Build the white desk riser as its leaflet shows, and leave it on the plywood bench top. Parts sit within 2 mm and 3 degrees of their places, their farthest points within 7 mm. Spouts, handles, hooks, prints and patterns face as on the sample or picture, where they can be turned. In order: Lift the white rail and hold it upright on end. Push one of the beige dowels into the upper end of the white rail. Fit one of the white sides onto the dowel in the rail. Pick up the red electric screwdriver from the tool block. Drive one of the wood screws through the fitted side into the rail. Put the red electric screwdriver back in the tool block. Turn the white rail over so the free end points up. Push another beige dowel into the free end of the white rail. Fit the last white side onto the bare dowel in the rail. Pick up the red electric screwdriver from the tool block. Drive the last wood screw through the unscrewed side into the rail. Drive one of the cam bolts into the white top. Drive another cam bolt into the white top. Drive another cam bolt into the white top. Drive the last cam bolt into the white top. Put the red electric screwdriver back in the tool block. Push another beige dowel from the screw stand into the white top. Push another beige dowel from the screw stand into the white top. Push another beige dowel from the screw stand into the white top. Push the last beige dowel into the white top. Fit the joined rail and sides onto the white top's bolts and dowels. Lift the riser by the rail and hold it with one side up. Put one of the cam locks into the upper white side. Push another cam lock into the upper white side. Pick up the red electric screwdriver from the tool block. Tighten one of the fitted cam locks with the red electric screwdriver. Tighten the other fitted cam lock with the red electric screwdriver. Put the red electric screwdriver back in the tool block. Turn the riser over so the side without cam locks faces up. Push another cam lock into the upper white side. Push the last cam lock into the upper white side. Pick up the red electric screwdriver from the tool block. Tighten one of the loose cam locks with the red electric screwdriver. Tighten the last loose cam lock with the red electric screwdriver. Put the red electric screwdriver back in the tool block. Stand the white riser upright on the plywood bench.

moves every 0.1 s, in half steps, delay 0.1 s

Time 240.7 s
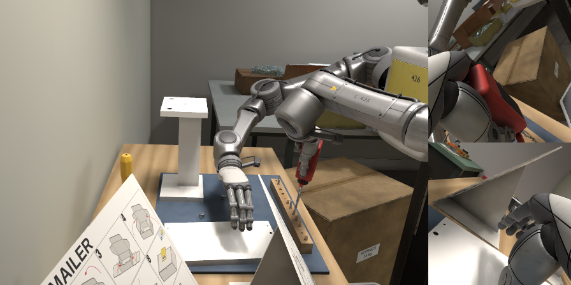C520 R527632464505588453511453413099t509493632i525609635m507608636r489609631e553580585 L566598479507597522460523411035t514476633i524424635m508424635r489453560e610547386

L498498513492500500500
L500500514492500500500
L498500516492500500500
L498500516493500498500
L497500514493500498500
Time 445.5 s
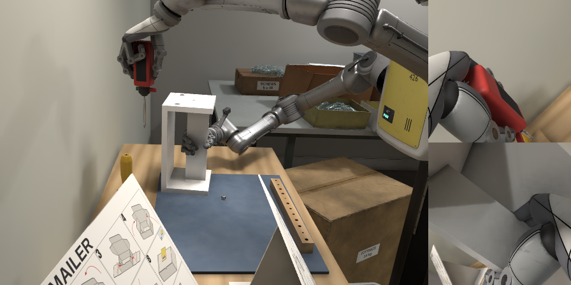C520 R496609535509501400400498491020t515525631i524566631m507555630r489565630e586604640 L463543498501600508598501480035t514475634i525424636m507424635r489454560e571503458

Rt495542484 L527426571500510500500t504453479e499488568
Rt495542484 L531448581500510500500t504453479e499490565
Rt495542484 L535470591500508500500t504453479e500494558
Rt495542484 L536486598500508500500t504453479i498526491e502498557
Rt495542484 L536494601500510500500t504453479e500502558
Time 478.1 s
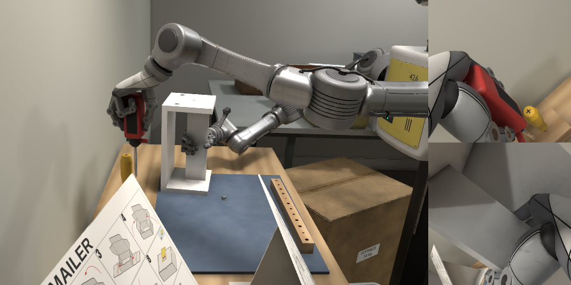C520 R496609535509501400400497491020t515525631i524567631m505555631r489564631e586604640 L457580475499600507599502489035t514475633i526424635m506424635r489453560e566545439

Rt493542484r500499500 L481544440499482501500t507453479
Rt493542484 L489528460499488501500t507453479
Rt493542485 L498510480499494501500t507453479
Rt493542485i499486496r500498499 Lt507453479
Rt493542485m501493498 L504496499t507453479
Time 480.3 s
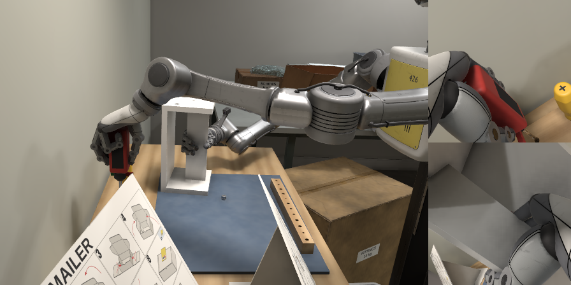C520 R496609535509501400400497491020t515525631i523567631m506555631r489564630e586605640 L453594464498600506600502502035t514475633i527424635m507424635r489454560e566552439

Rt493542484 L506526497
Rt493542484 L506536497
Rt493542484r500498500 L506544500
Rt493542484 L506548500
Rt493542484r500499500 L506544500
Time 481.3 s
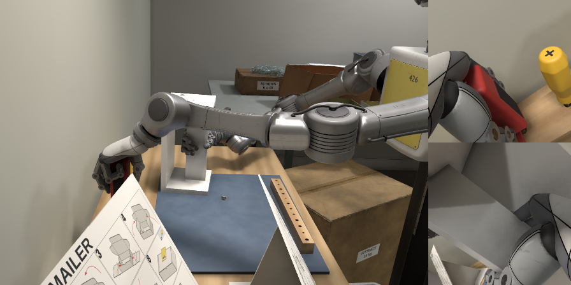C520 R496609535509501400400497491020t515525631i524567631m506555631r489565631e586604640 L453611464498600506600502502035t514475633i527424635m507424635r489454560e567562441

Rt493542484r500497499
Rt493542484
Rt493542484r500497499 L506498500t507467489i497517495m499517493
Rt493542484r500496499 Lt502492499i499504499m500504499
Rt493542484 L507496499t500501500i500499500m500499500
Rt493542484
Rt493542484r500498500 Li500499500
Rt493542484 Lt500500499m500499500
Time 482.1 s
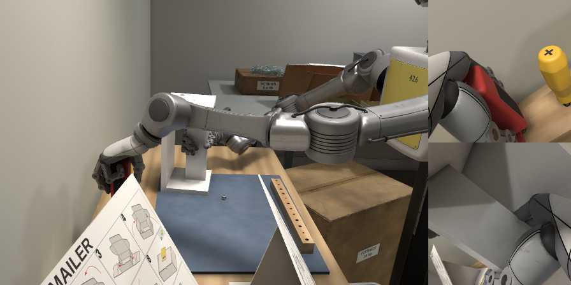C520 R496609535509501400400497491020t515525631i523567631m506555631r489564630e586605640 L453611464498600506600502502040t514478634i526422636m507422635r489453560e567562440

Rt493542484 L504492499t500503500i500497500m500497500
Rt493542484r500498500 L504484499t499507500i500493500m500493500r500502504
Rt493542484r500499500 L506468500t499508500i500491500m500491500r500501506
Rt493542484 L507446499t499508500i499490500m500490500r500501506e494466503
Rt493542484 L506426497r500501506
Rt493542484r500497499 L506416497i500498500m500498500r500501505
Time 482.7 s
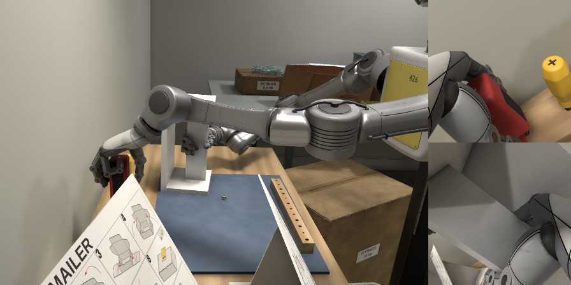C520 R496609535509501400400497491020t515525631i524567631m506555631r489566631e586604640 L453603464498600506600502502061t512487633i526410636m507411636r489455567e567555439

Rt493542484 L506422500i500501500
Rt493542484 L504436499t500500501r500501502
Rt493542484r500497499 L504456499
Rt493542484 L506478500t500499500
Rt493542484r500496499
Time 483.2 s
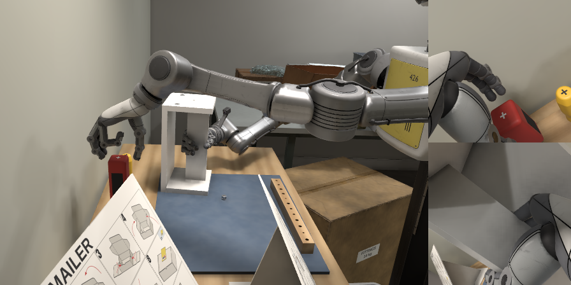C520 R496609535509501400400497491020t515525631i524567631m506555631r489565631e586604640 L453588464498600506600502502063t512489634i526410636m507410636r489457571e566548439

Rt493542484 L504498499
Rt493542484
Rt493542484r500498500 L504498499500502500500
Rt493542484
Rt493542484
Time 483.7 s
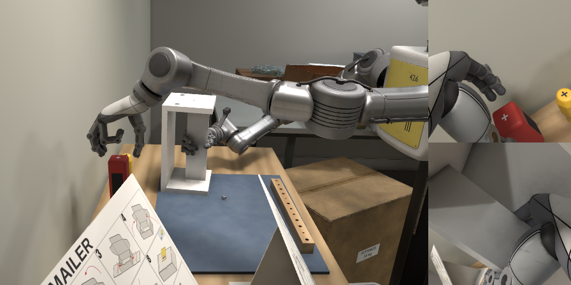C520 R496609535509501400400497491020t515525631i524567631m506555631r489565631e586604640 L453588464498600506600502501062t512488634i526410636m507410636r489457572e566548440

Rt493542484r500498499 Li500499500
Rt493542484 Lt499504501i498495501m499508497
Rt493542484 Lt498511501i495488501m498528484
Rt493542484r500496499 Lt497517500i493482499m499538464
Rt493542484 Lt497517499i493484498m500529456
Rt493542484r500496499 Lm502514464
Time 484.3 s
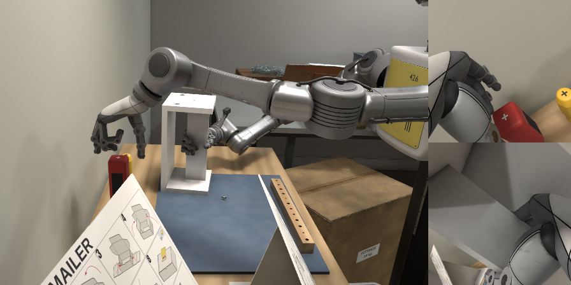C520 R496609535509501400400497491020t515525631i524567631m506555631r489564630e586604640 L453588464498600506600502501069t509505634i518391635m506449599r489457572e566548439

Rt493542484r500497499 Lm501504482
Rt493542484 Lm500502493
Rt493542484 Lt500501500
Rt493542484 Lm500500499
Rt493542484
Rt493542484
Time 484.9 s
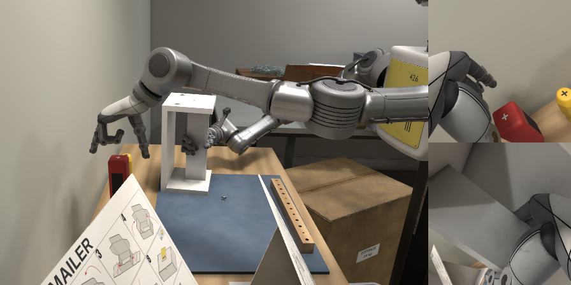C520 R496609535509501400400497491020t515525631i524567631m506555631r489565631e586604640 L453588464498600506600502501074t509510633i517388634m507453580r489457572e566548439

Rt493542484
Rt493542484
Rt493542484
Rt493542484
Rt493542484
Rt493542484
Rt493542484
Rt493542484
Rt493542484
Rt493542484
Rt493542484
Rt493542484
Rt493542484
Rt493542484
Rt493542485r500498500
Rt493542485
Rt493542484
Rt493542484r500498500
Rt493542484
Rt493542485r500499500
Rt493542485
Rt493542484
Rt493542484r500497499
Rt493542485
Rt493541485
Rt493542485r500497499
Rt493542484
Rt493542484
Rt493542485r500497499
Rt493541485
Rt493542485
Rt493542484
Rt493542484
Rt493542485
Rt493542485i499486496
Rt493542485
Rt493542484
Rt493542484
Rt493542484
Rt493542485
Rt493542485
Rt493542484r500498500
Rt493542484
Rt493542484r500497500
Rt493542485r500497500
Rt493542485r500498500
Rt493542485r501500500
Rt493542484
Rt493542484r500499500
Rt493542485r500496499
Rt493541485
Rt493541485r500497499
Rt493542485
Rt493542485
Rt493542485
Rt493542485
Rt493542485
Rt493542485
Rt493542485
Rt493542485
Rt493542485
Rt493542485
Rt493542485
Rt493542485r500497499
Rt493542485
Rt493542485
Rt493542485
Rt493542485r500497499
Rt493542485
Rt493542485
Rt493542485
Rt493542485
Rt493542485
Rt493542485
Rt493542485
Rt493542485
Rt493542485
Rt493542485
Rt493542485
Rt493542485
Rt493542485
Rt493542485
Rt493542485
Rt493542485
Rt493542485
Rt493542485
Rt493542485
R501492499t493542485
R496478499t493542485
R489462500503500506500t493542484
R483442500504500513500t493542484r500498500
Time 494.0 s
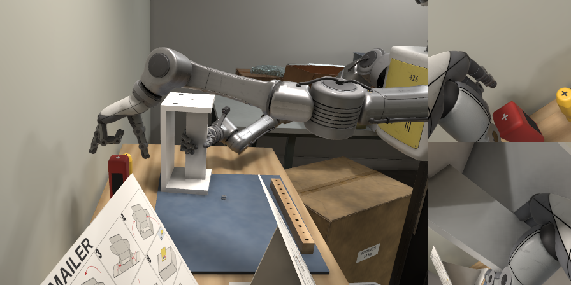C520 R494606535509500400400497491020t515525631i523567631m506555631r489564630e585603640 L453588464498600506600502501074t509510633i517388634m507453580r489457572e566548439

R483442500508500520500t493542484
R489456500512500530500t493542484r500500501
R496478501513500537500t493542484
R500488500513500540500t493542484r500501500
R500490500515500541500t493542485r500501500
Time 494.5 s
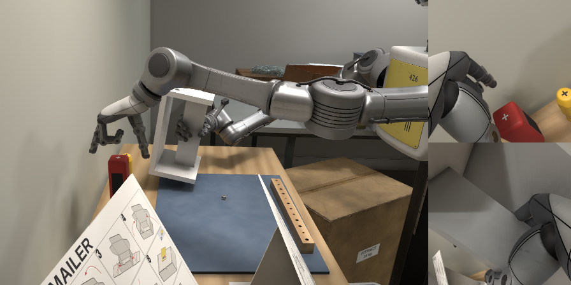C520 R491599536508510401404475490020t515525631i523567631m506555631r489565631e582600639 L453588464498600506600502501074t509510633i517388634m507453580r489457572e566548439

R500490497515500544500t493542485r500499500
R500490497515500544500t493542485r500495499
R501492499515500541500t493542485i500487497r500496499
R501490499515500541500t493542485r500501500
R500490500515500541500t493542484r500503501
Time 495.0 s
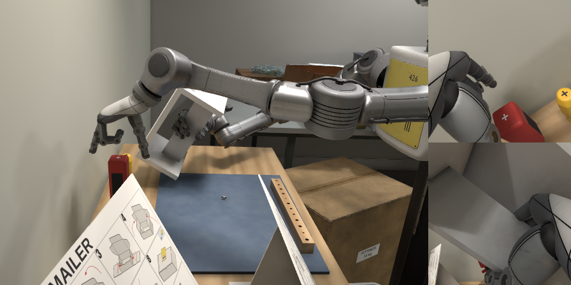C520 R490599536502523403418445486020t515524631i524567631m506555631r489565631e582603636 L453588464498600506600502501074t509510633i517388634m507453580r489457572e566548439

R501492499515500541500t493542484r500499500
R503492500515500541500t493542485r500495498
R503490500515500541500t493542485r500496498
R501490499515500541500t493542485r500498500
R501492499516500540500t493542484r500498500
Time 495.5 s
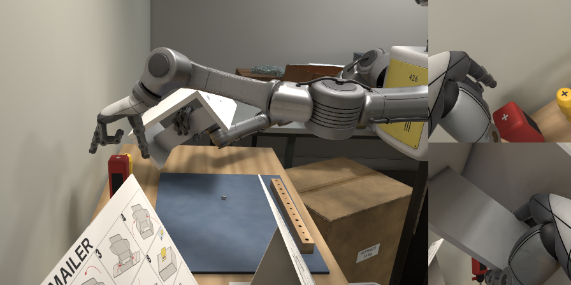C520 R489599536493532405438424479020t515524631i524567631m506555631r489564630e581605633 L453588464498600506600502501074t509510633i517388634m507453580r489457572e566548439

R501492499516500540500t493542484i499486496
R503490500515498541500t493542484r500499500
R504492499513498540500t493542484i499487496
R504492499515500538500t493542484
R501492499515500538500t493542484i499488497
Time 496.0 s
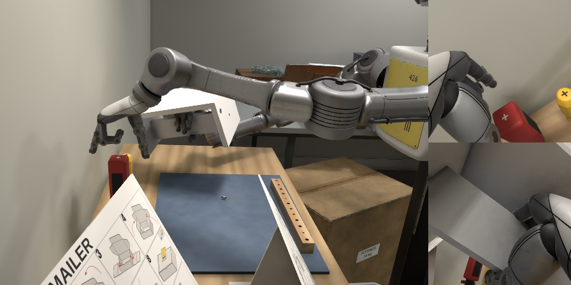C520 R488599536479538410471410468020t514524631i524566631m506554631r489565631e579605630 L453588464498600506600502501074t509510633i517388634m507453580r489457572e566548439

R501490499515500538500t493542484r500499500
R503494500515500538500t493542484
R503494500515500538500t494542485
R503492500515500538500t494542485
R501492499515500538500t494542485
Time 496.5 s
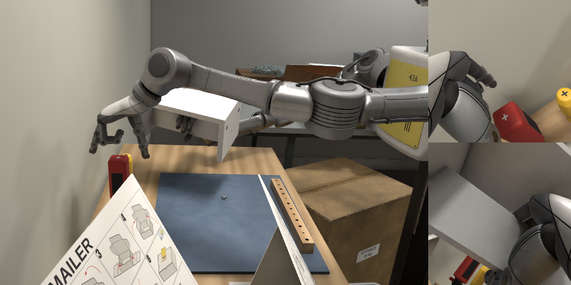C520 R487599536467539414499409459020t514524631i525566631m506554631r489566632e578605629 L453588464498600506600502501074t509510633i517388634m507453580r489457572e566548439

R504494499515498538500t494543485
R504494499513498537500t494543485
R503494500513500537500t494543485r500498499
R501494499513500537500t494543485m499494498
R501494499513500534500t494543485r500497499
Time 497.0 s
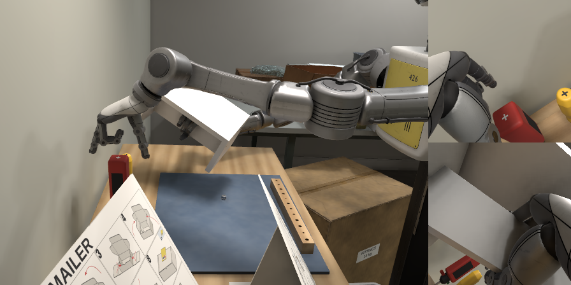C520 R486599536452534419533421448020t514524631i525566631m506555631r490566631e576604627 L453588464498600506600502501074t509510633i517388634m507453580r489457572e566548439

R501494499512500533500t494543484r499495499
R503494500512500533500t494543485m500493497
R503494500513500534500t494542484m500492496r500497499
R501494499513500534500t494543484r500501500
R501496499515500533500t494543485m499493497r500499500
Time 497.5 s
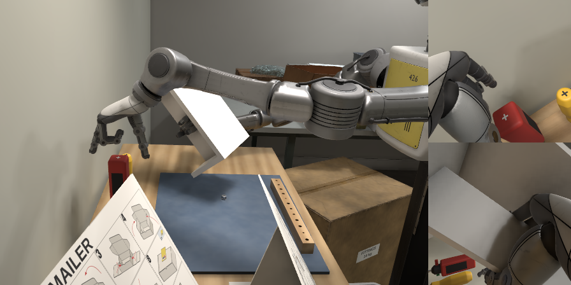C520 R485599536442525422556442440020t515524631i525566631m506554630r489565631e575603626 L453588464498600506600502501074t509510633i517388634m507453580r489457572e566548439

R501496499514500531500t494542485m499494498r500495499
R501496499512498533500t494543485r500494498
R501496499513498534500t494543484m500493497r500497499
R500496500513500534500t494543484r500499500
R500494500512500533500t494543484r500498500
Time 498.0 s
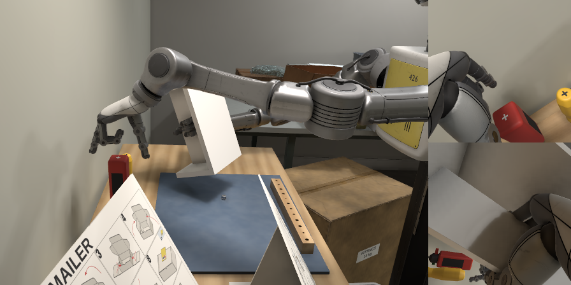C520 R484599536436513424571471435020t515524631i525566631m506555631r489565631e574602626 L453588464498600506600502501074t509510633i517388634m507453580r489457572e566548439

R500496500512500533500t494542485r500496499
R499498499514500531500t494542485
R496506499512500527500t494542484
R489522500509500521500t495543484
R483534500505500511500t495542484
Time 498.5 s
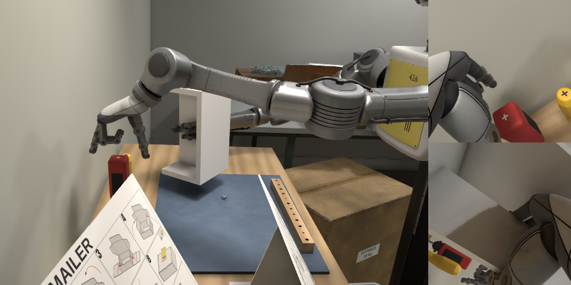C520 R482602536434501425575500434020t515524631i525566631m506555631r490564630e574602625 L453588464498600506600502501074t509510633i517388634m507453580r489457572e566548439

R482534501503500503500t495542485
R486522500t495542485
R496508499t495542485
Rt495542485
Rt495542485
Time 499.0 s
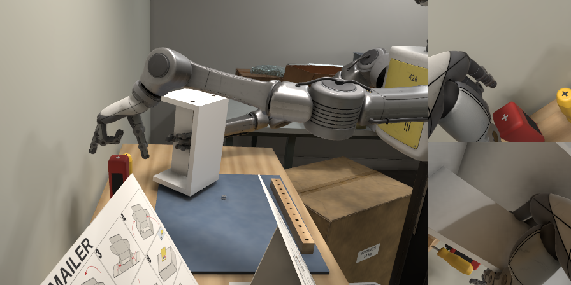C520 R478608536434499425575503434020t515524631i525566631m506555631r490564630e572603621 L453588464498600506600502501074t509510633i517388634m507453580r489457572e566548439

Rt495542485
Rt495542485i497487496
Rt495542485
R503492497t495542485
R504492496t495542485
Rt495542485
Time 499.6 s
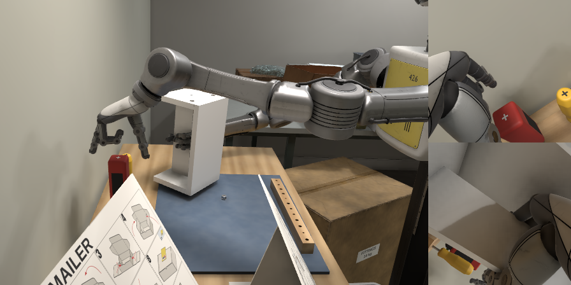C520 R478608536434499425575503434020t515524631i524566631m506555631r489564630e572603621 L453588464498600506600502501074t509510633i517388634m507453580r489457572e566548439

Rt495542485
Rt495542485
Rt495542485
Rt495542485
Rt495542485
Rt495542485
Rt495542485
Rt495542485
Rt495542485
Rt495542485
Rt495542485
Rt495542485
Rt495542485
R503498500t495542485
R503504500502502493500t495542485
R503510500502504493500t495542485
R501514501502504493500t495542485
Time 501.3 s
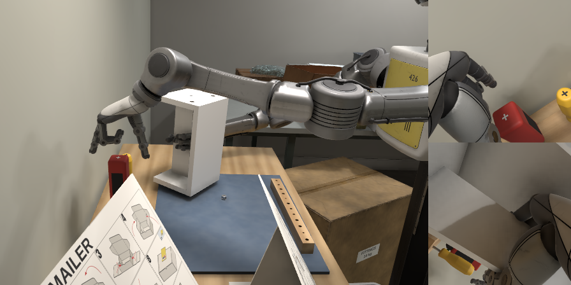C520 R478609536433500426574503433020t515524631i524566631m506555631r489564630e573604620 L453588464498600506600502501074t509510633i517388634m507453580r489457572e566548439

R501514501503502494500t495542485
R503510500t495542485
R504506499t495542485
R504506499t495542485
R504508499t495542485r500498500
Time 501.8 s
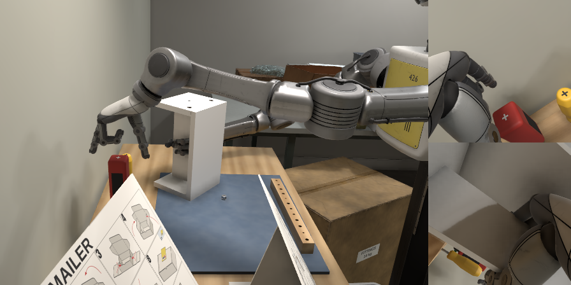C520 R478613536432502427574502432020t515524631i523566631m506555631r489564630e573605620 L453588464498600506600502501074t509510633i517388634m507453580r489457572e566548439

R504508499t495542485
R506508497t495542485r500499500
Rt495542485r500499500
Rt495542485
Rt495542485
Rt495542485
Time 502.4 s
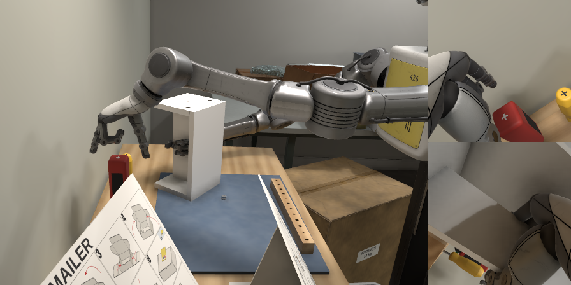C520 R478614536432503426574501432020t515524631i523566631m506555631r489565631e573604619 L453588464498600506600502501074t509510633i517388634m507453580r489457572e566548440

Rt495542485
Rt495542485
Rt495542485
Rt495542485
Rt495542485
Rt495542485
Rt495542485
Rt495542485i500488497
Rt495542485
Rt495542485
Rt495542485
Rt495542485
Rt495542485
Rt495542485
Rt495542485
Rt495542485r500498499
Rt495542485
Rt495542485r500497499
Rt495542485r500496499
Rt495542485
Rt495542485r500497499
Rt495542485r500499500
Rt495542485r500498500
Rt495542485
Rt495542485r500498500
Rt495542485r500499500
Rt495542485
Rt495542485
Rt495542485
Rt495542485r500498499
Rt495542485
Rt495542485r500497499
Rt495542485r500496499
Rt495542485
Rt495542485r500497500
Rt495542485r500499500
Rt495542485
Rt495542485r501500500
Rt495542485r500498500
Rt495542485r500497499
Rt495542485
Rt495542485r500498499
Rt495542485r500497499
Rt495542485
Rt495542485
Rt495542485
Rt495542485
Rt495542484i498487496
Rt495542485
Rt495542485
Rt495542485
Rt495542485
Rt495542485
Rt495542485
Rt495542485
Rt495542485
Rt494542485
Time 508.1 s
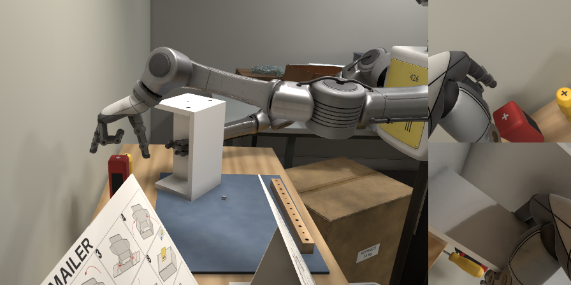C520 R478614536432503426574502432020t515524631i523565631m506555631r489564630e573604619 L453588464498600506600502501074t509510633i517388634m507453580r489457572e566548440

Rt494542484m500492496
Rt494542484
Rt494542485m500493497
Rt494542485m499495498
Rt494542485
Rt494542485m499494498
Rt494542484m500493497
Rt494542485
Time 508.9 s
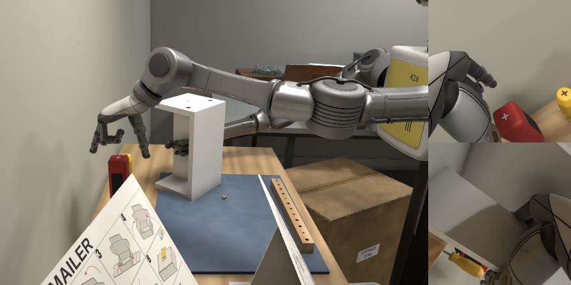C520 R478614536432503426574501432019t515524631i523565631m506555631r489564630e573604619 L453588464498600506600502501074t509510633i517388634m507453580r489457572e566548440

Rt494542485r500498500
Rt494542485m499494498 Lt501497501i500504501
Rt494542484 L514496500t501493501i500508501
Rt494542485i499488497r500498500 L528492503t502490501i500511501
Rt494542485m499493497 L552484505497500500500t502489500i500511500
Rt494542485r500499500 L578478509494502500500t502490500i500510500
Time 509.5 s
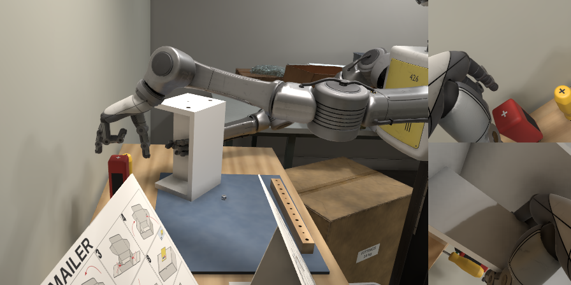C520 R478614536432503426574501432020t515524631i523566631m507555631r489564631e573604619 L456587464498600505600502501062t510503634i517397635m507453580r489457572e567549436

Rt494542485 L597474512493504498500t502490500i500510500e538494422
Rt494542485m500492497 L604470513494504497500t502490500i500510500e540486429
Rt494542485 L603472520494504497500t502490500i500511500e536486443
Rt494542485m499493497 L601478530494504497500t502490500i500511500
Rt494542485m499494497 L597484543494504497500t502490500i500511500
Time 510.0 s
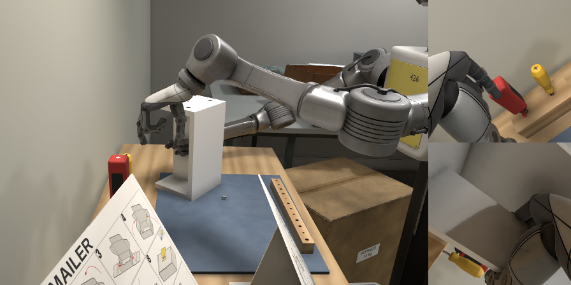C520 R478614536432503426574501432020t515524631i523566631m507555631r489565631e573604619 L481580468497600499600503498035t513485634i517415635m507453580r489457571e579547414

Rt494542485m499493497 L591490557494504494500t501492500i499511500
Rt494542485m500492497 L586496567493504496500t501493500i499505500
Rt494542485m499493497 L585498574494504497500t501492500i500505500
Rt494542485 L583500575494502497500t500496499i501508498e486494517
Rt494542485 L583498575493502496500t500501500i500501500e480490525
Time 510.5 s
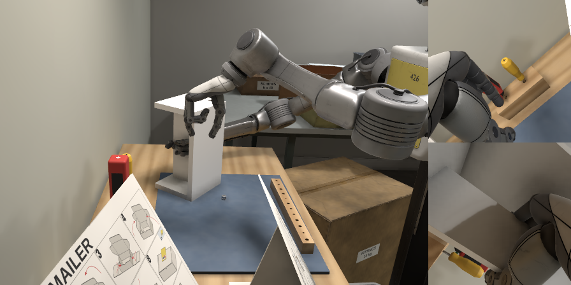C520 R478614536432503426574501432020t515524631i523566631m507555631r489565631e573604619 L502579481498600494600502495018t515474634i516426636m507453580r489457571e581547412

Rt494542485m500492497 L578504572493504496500t500500501i500501500e478492532
Rt494542485r501498499 L569516569494504497500t500498501i499499501
Rt494542485 L548540562493504498500t500497499i500503499
Rt494542485m499493497r500497499 L526566553493504498500t501497500i500499500
Rt494542485r500496499 L509586544492504497500i500499500
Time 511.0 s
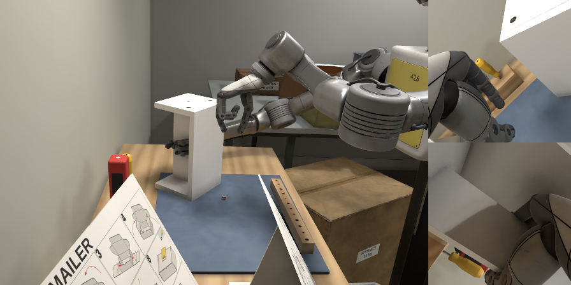C520 R478614536432503426574501432020t515524631i523566631m507555631r489564630e573604619 L520584500498599487600501492013t515471634i516431635m507453580r489457571e574549421

Rt494542485 L501596541
Rt494542485m500492496r500498500 L498600541494504500500e485556539
Rt493542485m500491496r500499500 L495602538494504500500e488554539
Rt493542484m500492496 L496600537493504498500e488552545
Rt493542484m500493497r500499500 L498600538494502500500e491558548
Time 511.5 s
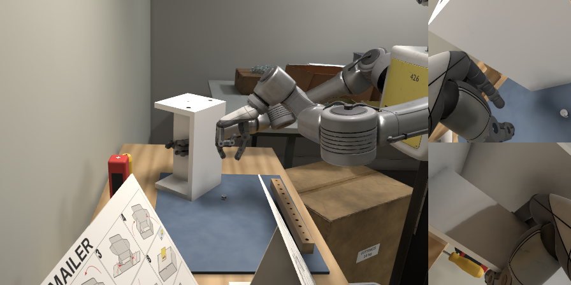C520 R478614536432503426574502432019t515524631i523566631m506554630r489564631e573604619 L520607510499598482599499490012t515469635i517429635m507453580r489457571e571560430

Rt493542485 L496596537494502500500e493556548
Rt493542485m499494498r500498500 L498594535494504500500e496552545
Rt493542485m499495499 L497574528496504501500
Rt493542485m499494498r500498500 L498550518
Rt493542485m499493497r500499500 L500524508
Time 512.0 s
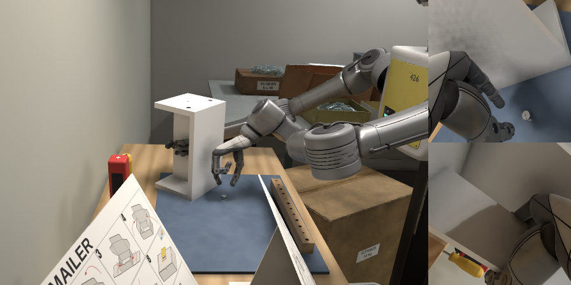C520 R478614536432503426574501432020t515524631i523566631m506555631r489565631e573604619 L518632519500597476599497487012t515469635i517429635m507453580r489457571e569573442

Rt493542485m499492496
Rt493542485 L501500499500500500500
Rt493542485m500491496
Rt493542485
Rt493542485 L501504499
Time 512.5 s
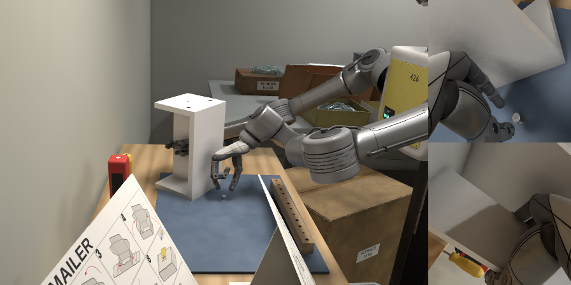C520 R478614536432503426574502432019t515524631i523566631m505554630r489565631e573604619 L518635520500597476599497487012t515469635i517429635m507453580r489457571e569575443

Rt493542485 L503514497
Rt493542485 L503524497
Rt493542485m501492497 L503528497
Rt493542485r500498499 L501524499
Rt493542485m500493497 L501516499
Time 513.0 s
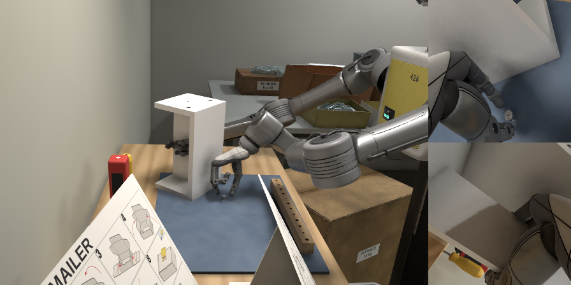C520 R478614536432503426574502432020t515524631i523566631m507554631r489565631e573604619 L518641520500597476599497487012t515469635i517429635m507453580r489457571e570579444

Rt493542485m499495498 L501508499
Rt493542485r500496499
Rt493542485m499494498
Rt493542485m499493497 Lt501497500i500502500
Rt493542485r500499500 Lt501494500i500504500
Rt493542485m500492496 Li500504500
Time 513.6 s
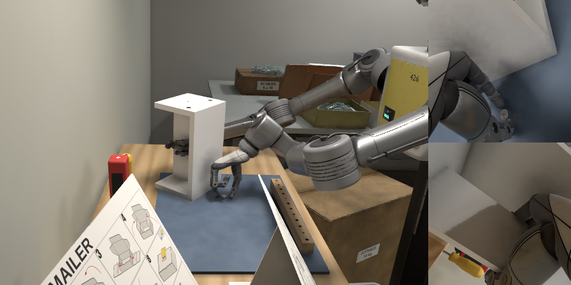C520 R478614536432503426574502432020t515525631i523566631m506555631r489564631e573604619 L518642520500597476599497487008t516466635i517431635m507453580r489457571e571579444

Rt493542485 Lt501495500i500505500
Rt493542485m500493497r500498499 Lt501495500i500505500
Rt493542485m499494498 Lt501495500i501505500
Rt493542485r500497499 Lt500498499i500502499
Rt493542485r500496499 Lt500494498i501506498m500500498r500499498
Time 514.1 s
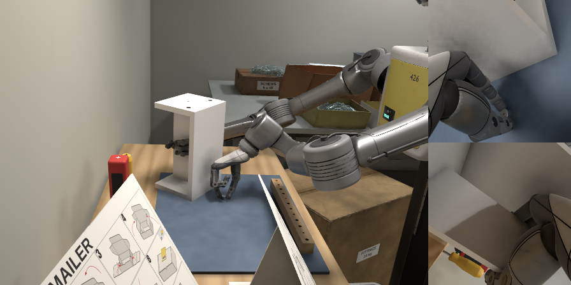C520 R478614536432503426574501432020t515525631i523566631m506555631r489564630e573604619 L518642520500597476599497487002t516462635i517435636m507453580r489457571e571579444

Rt493542485m500493497 Lt501493497i501507497m500500496r500500497
Rt493542485m500492497 Lt501492498i501507498r500500497
Rt493542485r500498500 Lt501492498m500500497r500500497
Rt493542485m499494498 Lt501492498m500500497r500500497
Rt493542485m499493497r500499500 Lt500493498i501507498m500500497r500500497
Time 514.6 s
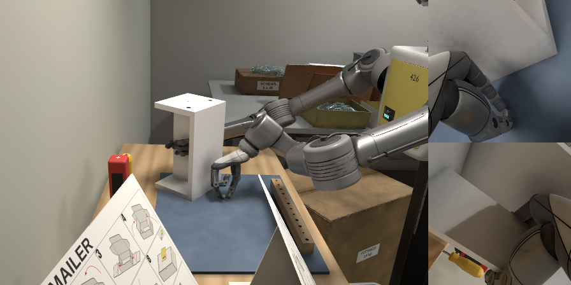C520 R478614536432503426574501432020t515524631i523566631m507555631r489564630e573604619 L518642520500597476599497487001t517461634i517436635m507453576r489456567e571579444

Rt493542485
Rt493542485 Lt500493498m500500497r500499497
Rt493542485 L500500497
Rt493542485 L497500497t500493498m500500497r500499498
Rt493542485
Rt493542485 Lt500493498m500499498r500499499
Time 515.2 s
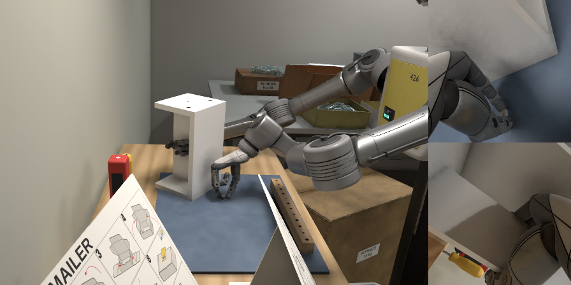C520 R478614536432503426574501432020t515524631i523566631m507555631r489564631e573604619 L518642520500597476599497487001t517461634i517436635m507452571r489455563e571579444

Rt493542485
Rt493542485
Rt493542485 L501496499
Rt493542485 L501490499
Rt493542485 L500474497e494482497
Rt493542485 L500458497e492472497
